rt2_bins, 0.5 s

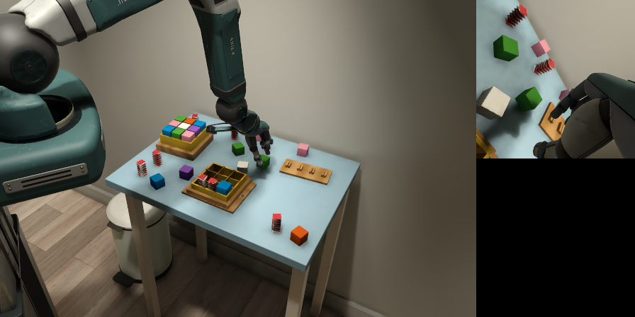R 585 164 80, 20 -23 -95, 78 63 1, 25, tips 15 19 125, 15 75 126, 6 44 74. Base. Camera 103 -634 743, 36 72 -59, 90 -44 2

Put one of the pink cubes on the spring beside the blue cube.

0 215 155 122 120 124 137 189 128 128 128 128 128 128 128 128 128 128 128 128
